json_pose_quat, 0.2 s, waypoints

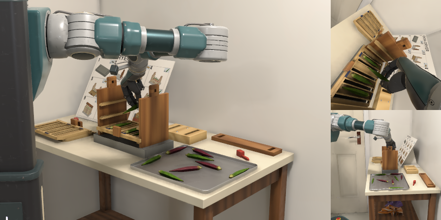R 483 -299 927, 9 -30 -95, 82 56 -10, 11, tips 15 33 124, 24 60 125, 7 59 126, -10 42 57, -22 41 53. Base. Camera -1221 -309 1342, 97 -5 -25, -5 -100 0
{"arm": {"position": [0.483, -0.299, 0.927], "rotation": [0.114, 0.456, 0.875, -0.114], "gripper": 0.011, "thumb": [0.015, 0.033, 0.124], "index": [0.024, 0.060, 0.125], "middle": [0.007, 0.059, 0.126], "ring": [-0.010, 0.042, 0.057], "little": [-0.022, 0.041, 0.053]}, "base": [0.000, 0.000, 0.000]}

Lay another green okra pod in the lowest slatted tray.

{"arm": {"position": [0.488, -0.275, 0.867], "rotation": [0.131, 0.394, 0.903, -0.110], "gripper": 0.000, "thumb": [0.016, 0.040, 0.123], "index": [0.023, 0.057, 0.125], "middle": [0.006, 0.056, 0.124], "ring": [-0.011, 0.041, 0.058], "little": [-0.021, 0.041, 0.053]}}
